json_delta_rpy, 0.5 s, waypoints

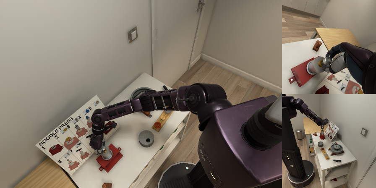R 491 -293 208, 0 -1 -100, 52 85 -1, 26, tips 12 20 104, 20 59 105, 5 58 106, -8 34 56, -18 33 49. Base. Camera 315 74 1097, -11 -59 -80, -96 27 -7

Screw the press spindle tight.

{"arm": {"position": {"x": 1.1, "y": 0.9, "z": 1.9}, "rotation": {"roll": 0.7, "pitch": -0.1, "yaw": 16.8}, "grip": 0.07, "thumb": {"thumb_x": 1.2, "thumb_y": 11.0, "thumb_z": -2.7}, "index": {"index_x": -0.3, "index_y": -6.9, "index_z": -0.7}, "middle": {"middle_x": 0.0, "middle_y": -8.4, "middle_z": -2.3}, "ring": {"ring_x": 0.0, "ring_y": 0.0, "ring_z": -1.5}, "little": {"little_x": 0.1, "little_y": 0.0, "little_z": -0.6}}}
